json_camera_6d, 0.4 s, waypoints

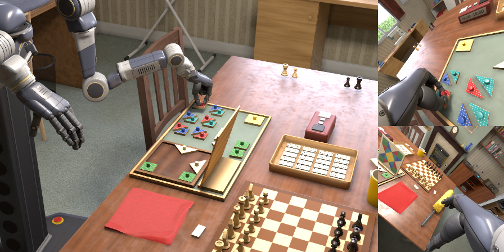R -306 23 1255, -2 86 51, 97 14 -20, 96, tips 15 -12 123, 21 106 124, 4 106 125, -13 107 122, -28 104 102. L 50 -93 2077, -2 86 51, -88 23 -42, 1, tips 15 -34 124, 16 -57 125, 7 -43 68, -9 -40 61, -21 -40 55. Base. Camera 1024, 2 -86 -51
{"right": {"position": [-0.306, 0.023, 1.255], "rotation": [0.246, -0.489, 0.837, 0.969, 0.143, -0.202], "gripper": 0.096, "thumb": [0.015, -0.012, 0.123], "index": [0.021, 0.106, 0.124], "middle": [0.004, 0.106, 0.125], "ring": [-0.013, 0.107, 0.122], "little": [-0.028, 0.104, 0.102]}, "left": {"position": [0.050, -0.093, 2.077], "rotation": [0.481, 0.454, -0.750, -0.877, 0.233, -0.421], "gripper": 0.001, "thumb": [0.015, -0.034, 0.124], "index": [0.016, -0.057, 0.125], "middle": [0.007, -0.043, 0.068], "ring": [-0.009, -0.040, 0.061], "little": [-0.021, -0.040, 0.055]}, "base": [0.000, 0.000, 0.000]}

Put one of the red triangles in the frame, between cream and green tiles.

{"right": {"position": [-0.307, 0.024, 1.255], "rotation": [0.246, -0.488, 0.837, 0.969, 0.142, -0.202], "gripper": 0.096, "thumb": [0.015, -0.012, 0.123], "index": [0.021, 0.106, 0.124], "middle": [0.004, 0.106, 0.125], "ring": [-0.013, 0.107, 0.122], "little": [-0.028, 0.104, 0.102]}, "left": {"position": [0.040, -0.080, 2.015], "rotation": [0.227, 0.499, -0.836, -0.974, 0.097, -0.207], "gripper": 0.000, "thumb": [0.016, -0.040, 0.122], "index": [0.017, -0.052, 0.124], "middle": [0.007, -0.045, 0.065], "ring": [-0.010, -0.041, 0.060], "little": [-0.021, -0.040, 0.054]}, "base": [0.000, 0.000, 0.000]}
